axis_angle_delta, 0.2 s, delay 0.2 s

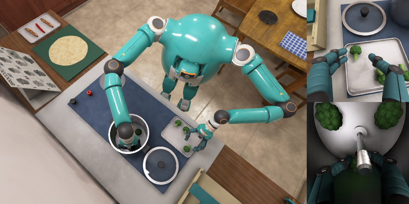R 631 -159 77, 13 7 -99, -49 87 -1, 24, tips 0 -21 143, 12 19 146, -12 21 146. L 497 153 83, 56 -31 -77, -52 -85 -3, 50, tips 0 34 146, 12 -33 146, -12 -33 147. Base. Camera 731 -32 1028, -39 -10 -92, -33 94 4

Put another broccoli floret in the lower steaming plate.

right position: 0.0 0.0 0.2; rotation: 0.66 -0.72 -0.23 0.1; gripper: 1.2; thumb: 0.0 0.5 0.0; index: 0.0 -0.6 -0.1; middle: 0.0 -0.7 -0.1
left position: 0.0 0.0 0.0; gripper: 5.1; thumb: 0.0 0.1 0.0; index: 0.0 0.1 0.0; middle: 0.0 0.0 0.0
base: 0.0 0.0 0.0
